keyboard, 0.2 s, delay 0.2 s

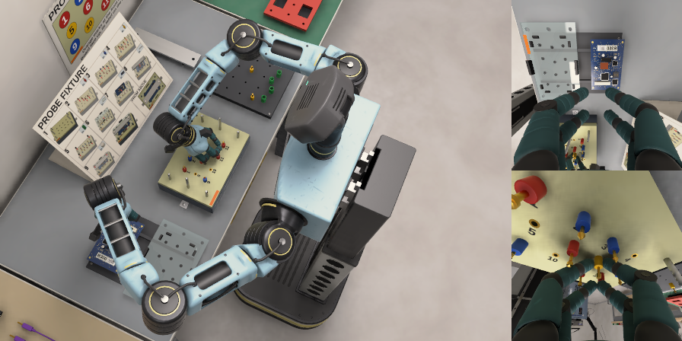R -66 1606 688, 48 87 13, -25 0 97, 10, tips 18 -11 130, 19 15 131, -19 7 130, -19 -7 131. L -298 1494 431, 0 100 0, -90 0 43, 22, tips 19 19 131, 19 -19 131, -19 -19 131, -19 19 131. Base. Camera 1672, 4 93 36, 100 -4 0

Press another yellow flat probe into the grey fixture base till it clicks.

R> d1 r17 w1 z13 thumb 0 1 1 index 0 -2 1 middle 0 2 1 ring 0 -1 0
